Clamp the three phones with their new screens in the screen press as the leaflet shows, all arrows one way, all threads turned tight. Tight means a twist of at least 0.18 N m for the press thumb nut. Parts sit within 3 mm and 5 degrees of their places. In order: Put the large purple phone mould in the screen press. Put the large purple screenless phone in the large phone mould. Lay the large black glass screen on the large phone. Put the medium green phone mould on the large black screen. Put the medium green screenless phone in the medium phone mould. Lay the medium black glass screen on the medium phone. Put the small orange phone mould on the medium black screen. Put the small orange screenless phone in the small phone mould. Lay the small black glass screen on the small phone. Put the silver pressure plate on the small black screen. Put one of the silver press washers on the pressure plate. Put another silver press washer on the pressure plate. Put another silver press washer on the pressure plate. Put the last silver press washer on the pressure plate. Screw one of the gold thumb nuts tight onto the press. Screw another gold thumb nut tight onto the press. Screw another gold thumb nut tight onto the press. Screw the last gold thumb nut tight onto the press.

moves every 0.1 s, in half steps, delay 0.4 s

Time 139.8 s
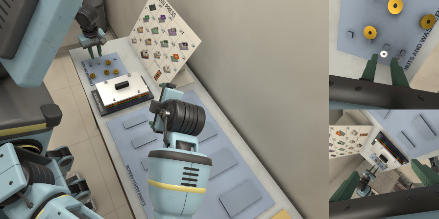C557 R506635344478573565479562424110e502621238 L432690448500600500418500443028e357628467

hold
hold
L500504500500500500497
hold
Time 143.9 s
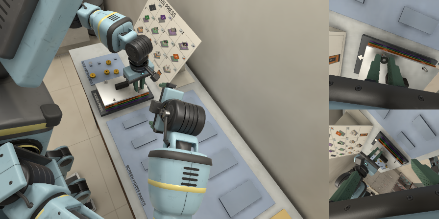C557 R506635344478573565479562424110e502621238 L488676392500600500418500443016e424620433

L500512500
L500514500
L500514500
L500514500
L500514500
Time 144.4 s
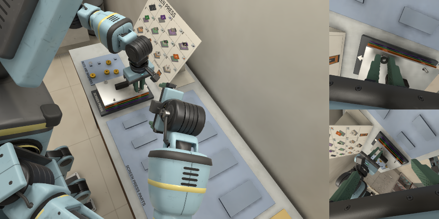C557 R506635344478573565479562424110e502621238 L488677392500600500418500443016e424620433

L500512500e498502501
L500508500e500498500
Le500498500
hold
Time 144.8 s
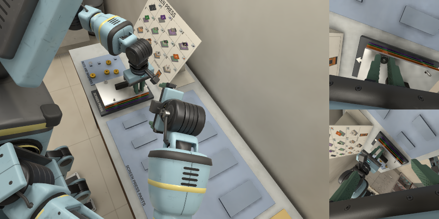C557 R506635344478573565479562424110e502621238 L488681391500600500418500443016e424622434

hold
hold
L500500500500500500512
hold
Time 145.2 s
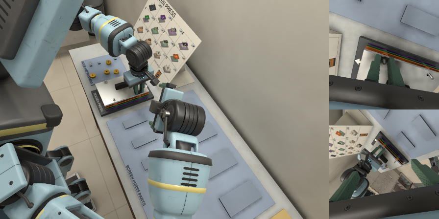C557 R506635344478573565479562424110e503621238 L488682391500600500418500443016e424622434

hold
hold
hold
L500490500
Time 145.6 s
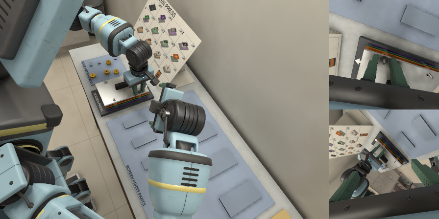C557 R506635344478573565479562424110e502621238 L488682391500600500418500443028e424622434

L498478501
L497460503
L492450507
L482452516500502500500
L467466526500504500500e470474532
L451484538500506500500
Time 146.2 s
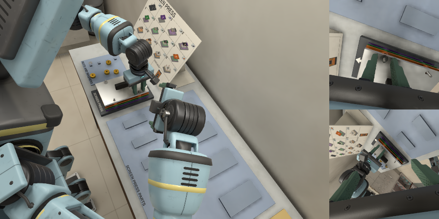C557 R506635344478573565479562424110e503621238 L488680392500600500418500443028e424621434

L440500550500508500500
L430516559500508500500
L424522562500508500500
L419524563500510500500e418508559
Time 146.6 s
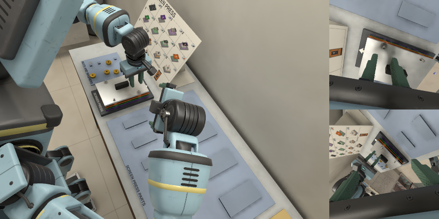C557 R507634344478573565479562424110e502621238 L483670396500600500417500445028e417615440

L421524564500510500500
L422524563500508503500
L422526563500508503500
L421524564500510500500
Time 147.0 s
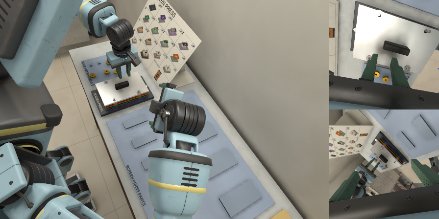C557 R506635344478573565479562424110e502621238 L467673408501600500413501450028e401618453

L421524564500510500500e403512529
L422524563501510502500
L422522563501508502500
L425522560500508500500
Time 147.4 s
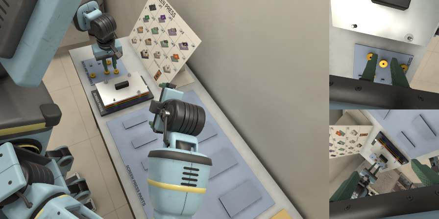C557 R506635344478573565479562424110e502621238 L453678420500600500410500455028e387621461

L431522555500508500500
L448516541
L469510525501504502500
L486504512
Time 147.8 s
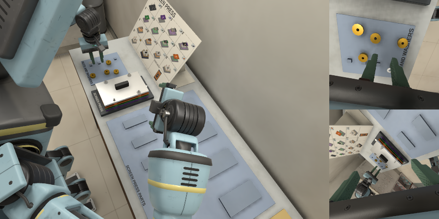C557 R506635344478573565479562424110e502621238 L436683434500600500408500462028e365624466

hold
hold
hold
L501508502
